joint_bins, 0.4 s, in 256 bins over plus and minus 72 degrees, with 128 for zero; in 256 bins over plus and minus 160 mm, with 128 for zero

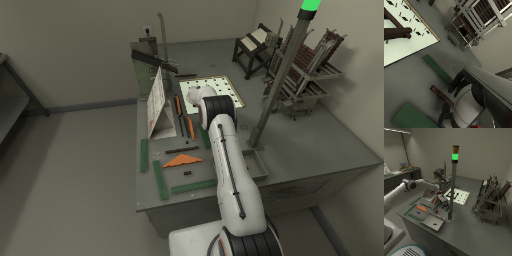R joints 3 65 60 -64 82 78, 729 -167 817, -20 0 -98, 2 -100 0, 17, tips 24 39 155, 24 94 157, 9 62 106, -14 57 94, -30 56 85. Torso joints 575. Base. Head -12 47. Camera 21 140 1642, 67 -14 -73, -21 -98 0

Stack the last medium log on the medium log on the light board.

128 131 126 128 128 129 32 128 128 128 128 128 128 128 128 128 128 128 128 128 128 128 128 128 128 128 128 128
